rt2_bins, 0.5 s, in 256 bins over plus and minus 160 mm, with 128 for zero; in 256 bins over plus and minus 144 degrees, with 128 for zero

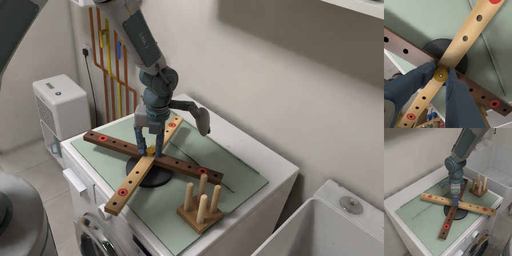R 504 -80 90, 0 0 -100, 56 -83 0, 28. Camera -27 -540 716, 67 43 -60, 60 -79 10

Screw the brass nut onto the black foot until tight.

0 127 127 128 128 128 122 255
